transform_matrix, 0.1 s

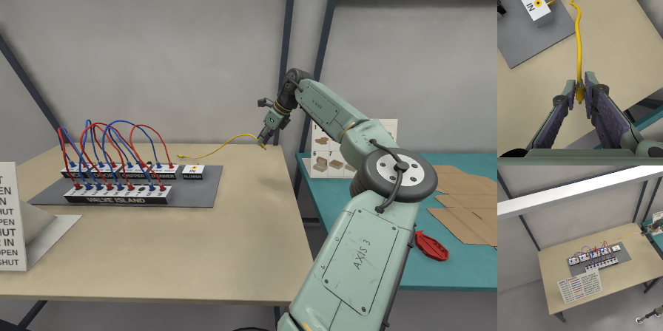R 867 -29 206, 24 40 -89, 86 -51 0, 13. Base. Camera 245 3 514, 82 2 -57, 3 -100 0
matrix: 0.447 0.862 0.238 0.867 0.765 -0.506 0.398 -0.029 0.463 0.004 -0.886 0.206; gripper: 0.013
base: 0.000 0.000 0.000

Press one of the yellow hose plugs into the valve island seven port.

matrix: 0.506 0.792 0.342 0.828 0.656 -0.611 0.442 -0.015 0.559 0.001 -0.829 0.220; gripper: 0.000
